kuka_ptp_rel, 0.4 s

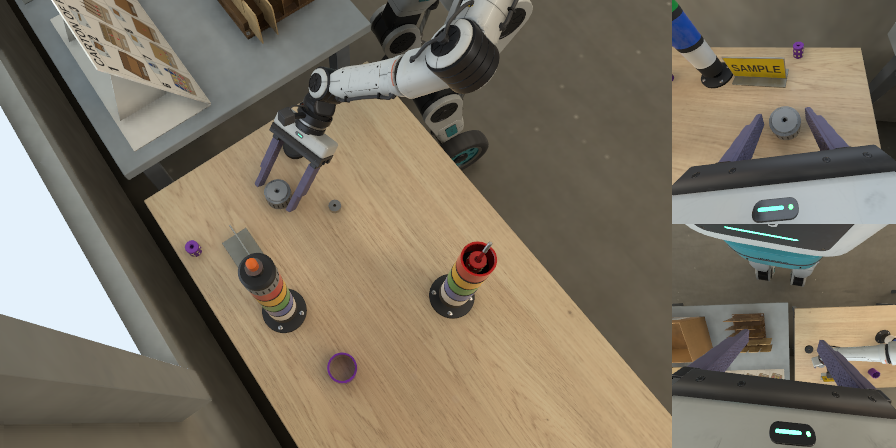R joints 128 4 -82 90 -52 99 -88, 300 53 482, 0 0 -100, 0 100 0, 128. L joints 76 41 -122 86 -159 54 116, 601 346 35, 64 30 -71, 42 -91 0, 78. Torso joints 387. Base. Camera 632 824 1132, -10 -31 -94, -91 41 -4

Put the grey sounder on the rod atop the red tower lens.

L: PTP_REL {A1 -1.42, A2 -0.90, A3 0.27, A4 -1.95, A5 -0.54, A6 -0.74, A7 0.48}
L: GRIP(51.6)
